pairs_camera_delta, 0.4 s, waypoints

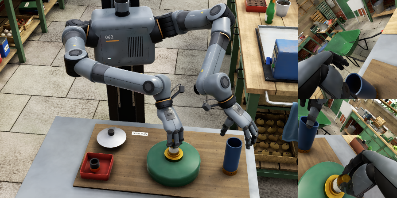R 97 156 1419, 4 80 60, 34 55 -76, 17, tips 17 28 124, 25 62 125, 6 62 124, -13 55 121. L 318 144 1382, 1 79 62, -83 -34 44, 88, tips 16 6 124, 28 -99 125, 6 -99 125, -17 -99 121. Base. Camera 1143, -1 -79 -61

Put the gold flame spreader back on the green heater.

R: position x=-1 y=+0 z=+1 rotation rx=+0.0 ry=+0.0 rz=+0.0 grip=-15 thumb thumb_x=+1 thumb_y=+9 thumb_z=-2 index index_x=+0 index_y=-7 index_z=-2 middle middle_x=+0 middle_y=-3 middle_z=-1 ring ring_x=+0 ring_y=+0 ring_z=+0 | L: position x=-1 y=+5 z=+6 grip=-6 thumb thumb_x=+1 thumb_y=-5 thumb_z=+0 index index_x=+0 index_y=+4 index_z=+0 middle middle_x=+0 middle_y=+6 middle_z=+0 ring ring_x=+0 ring_y=+5 ring_z=+0 | base forward=+0 left=+0 turn_left=+0.0
